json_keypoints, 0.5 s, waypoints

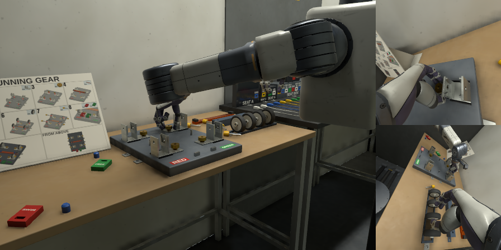R 395 -290 991, 0 0 -100, 47 88 0, 36, tips 15 21 124, 24 73 125, 6 72 125, -10 40 66, -22 39 60. L 646 80 871, 0 0 -100, -92 -40 0, 35, tips 16 -22 124, 24 -72 125, 6 -71 125, -10 -40 66, -21 -39 60. Base. Camera -167 830 1164, 66 -70 -25, -73 -68 -2
{"right": {"points": [394.7, -290.1, 1110.8, 382.1, -314.9, 990.7, 408.3, -265.3, 990.9], "thumb": [14.6, 21.3, 124.0], "index": [23.8, 72.6, 125.3], "middle": [6.2, 72.2, 125.2], "ring": [-10.0, 40.2, 65.9], "little": [-21.6, 39.2, 59.9]}, "left": {"points": [646.2, 81.1, 991.3, 621.0, 69.5, 871.4, 671.0, 91.4, 871.2], "thumb": [15.7, -21.7, 124.1], "index": [24.1, -71.5, 125.4], "middle": [6.4, -71.2, 125.4], "ring": [-9.7, -40.0, 65.8], "little": [-21.3, -38.8, 59.6]}, "base": [0.0, 0.0, 0.000]}

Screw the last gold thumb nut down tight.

{"right": {"points": [394.8, -290.2, 1110.8, 382.1, -315.0, 990.7, 408.4, -265.3, 990.9], "thumb": [14.5, 21.4, 124.0], "index": [24.5, 72.4, 125.4], "ring": [-10.1, 40.2, 65.8], "little": [-21.0, 39.2, 59.1]}, "left": {"points": [645.8, 80.0, 991.1, 624.1, 69.7, 871.2, 667.3, 89.2, 871.1], "thumb": [14.7, -25.8, 124.1], "index": [24.1, -66.5, 125.4], "middle": [6.4, -66.2, 125.4], "ring": [-9.7, -39.9, 65.7], "little": [-21.0, -38.9, 59.5]}}
